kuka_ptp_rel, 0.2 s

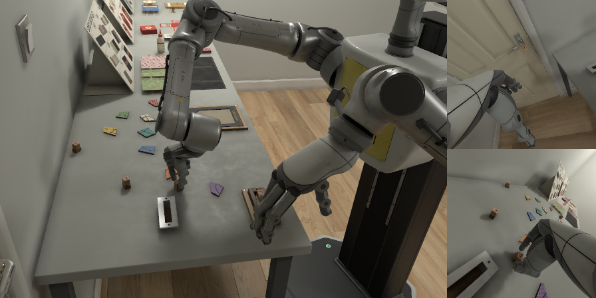R joints 101 36 -107 87 -90 94 -29, 592 -139 31, 0 0 -100, 10 -100 0, 14, tips 15 29 134, 16 73 136, 7 47 80, -11 44 71. L joints 60 78 -22 112 -103 95 -137, 551 308 264, 0 0 -100, -100 0 0, 104, tips 9 10 133, 25 -112 135, 6 -113 135, -11 -113 131. Torso joints 597. Base. Camera 875 701 705, -37 -75 -54, -91 42 4

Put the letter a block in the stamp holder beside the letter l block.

R: PTP_REL {A1 -0.13, A2 -0.02, A3 -0.06, A4 -0.01, A5 -0.10, A6 -0.11, A7 0.04}
R: GRIP(14.4)
